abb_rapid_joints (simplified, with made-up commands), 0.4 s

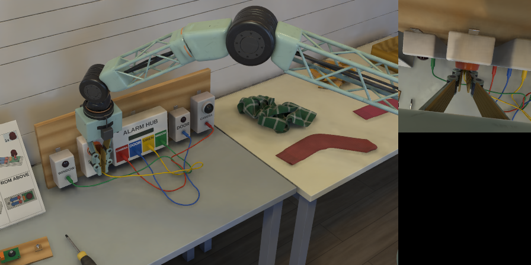R joints 50 69 51 -8 54 45, 709 -854 80, -1 -16 -99, -100 2 1, 10. Torso joints 203. Camera 1258 411 1127, -50 -66 -56, -80 60 1
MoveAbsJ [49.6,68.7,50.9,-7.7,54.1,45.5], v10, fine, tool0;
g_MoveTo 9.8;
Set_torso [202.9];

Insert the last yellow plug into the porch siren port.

MoveAbsJ [49.9,69.0,50.2,-8.0,53.3,44.9], v20, fine, tool0;
g_MoveTo 0.0;
